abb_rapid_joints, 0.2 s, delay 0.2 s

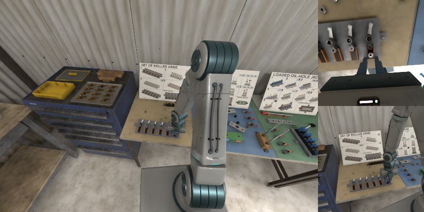R joints 7 32 9 140 -30 10 43, 383 10 35, 0 0 -100, -21 -98 0, 22. Torso joints 549. Base. Head -4 48. Camera 2 145 756, 67 -5 -74, -7 -100 0
MoveAbsJ [6.7,32.4,9.2,139.5,-29.9,9.5,42.7], vmax, fine, tool0;
g_MoveTo 21.6;
Set_torso [549.3];
Set_base [0.0,0.0,0.0];
Set_head [-4.1,48.0];

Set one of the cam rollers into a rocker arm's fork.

MoveAbsJ [6.7,32.1,9.3,140.0,-29.8,9.5,42.7], vmax, fine, tool0;
